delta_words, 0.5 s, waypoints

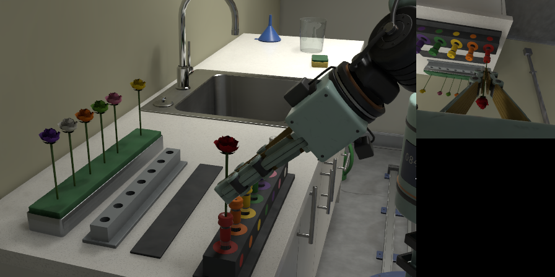R 37 395 767, -67 71 23, -33 0 -94, 2. Base. Camera 562, 0 38 93, 100 0 0

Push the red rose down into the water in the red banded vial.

R down 14 tipaway 0 open 16 B500500500
